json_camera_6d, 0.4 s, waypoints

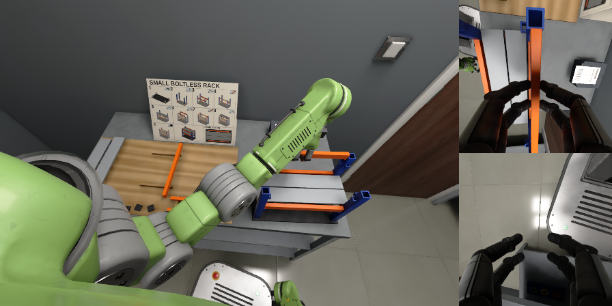R 250 660 891, 19 63 76, -98 9 17, 40, tips 18 -28 147, 18 28 147, -18 28 147, -18 -28 147. L 227 -2 671, 1 48 88, 5 -88 48, 9, tips 18 11 146, 18 -14 146, -18 -13 146, -18 12 146. Base. Head 20 55. Camera 1625, 0 -57 -82
{"right": {"position": [0.250, 0.660, 0.891], "rotation": [-0.039, 0.774, -0.632, -0.981, 0.092, 0.172], "gripper": 0.040, "thumb": [0.018, -0.028, 0.147], "index": [0.018, 0.028, 0.147], "middle": [-0.018, 0.028, 0.147], "ring": [-0.018, -0.028, 0.147]}, "left": {"position": [0.227, -0.002, 0.671], "rotation": [-0.999, -0.038, 0.037, 0.051, -0.877, 0.477], "gripper": 0.009, "thumb": [0.018, 0.011, 0.146], "index": [0.018, -0.014, 0.146], "middle": [-0.018, -0.013, 0.146], "ring": [-0.018, 0.012, 0.146]}, "base": [0.000, 0.000, 0.000], "head": [0.348, 0.958]}

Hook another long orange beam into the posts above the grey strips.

{"right": {"position": [0.250, 0.660, 0.891], "rotation": [-0.039, 0.773, -0.633, -0.981, 0.092, 0.173], "gripper": 0.040, "thumb": [0.018, -0.028, 0.147], "index": [0.018, 0.028, 0.147], "middle": [-0.018, 0.028, 0.147], "ring": [-0.018, -0.028, 0.147]}, "left": {"position": [0.226, 0.008, 0.684], "rotation": [-0.999, -0.036, 0.039, 0.050, -0.878, 0.477], "gripper": 0.000, "thumb": [0.018, 0.002, 0.142], "index": [0.018, 0.000, 0.140], "middle": [-0.018, 0.001, 0.140], "ring": [-0.018, 0.001, 0.141]}, "base": [0.000, 0.000, 0.000], "head": [0.348, 0.958]}
